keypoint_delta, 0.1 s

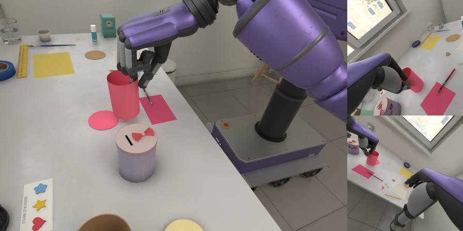R 51 192 1001, 0 100 0, -95 0 -32, 168, tips 26 -18 216, 37 182 218, 7 183 219, -22 184 213, -49 181 180. L -67 342 558, -15 99 -1, 99 16 5, 0, tips 26 -69 219, 28 -93 221, 11 -76 120, -17 -72 106, -38 -70 96. Camera 494, 7 64 76, 99 -10 0

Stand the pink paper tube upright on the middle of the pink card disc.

R500500500500500500500500500 L465499486493499498493498498t500492498i501507498m500500500r499499500l501500500
